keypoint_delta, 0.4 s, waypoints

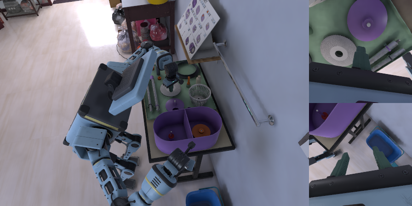R 74 992 420, 17 93 33, 89 0 -45, 60. L 38 1107 1015, -1 100 1, -79 0 -61, 0. Base. Camera 1959, -6 77 63, 100 7 0

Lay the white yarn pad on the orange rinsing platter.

R500500500 L499553588503501497502501499 B500500500
